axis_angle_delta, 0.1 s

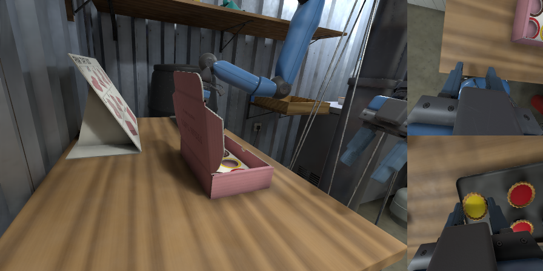R 459 -383 879, 21 -4 -98, -17 -99 0, 46. L 422 190 925, 40 -16 -90, -21 -98 8, 45. Base. Camera 834 295 1068, -51 -80 -32, -85 52 7

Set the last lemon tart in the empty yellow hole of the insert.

right position: 0.5 2.7 3.3; rotation: 0.52 0.86 0.05 0.1; gripper: 4.5
left position: 0.0 0.0 0.0
base: 0.0 0.0 0.0
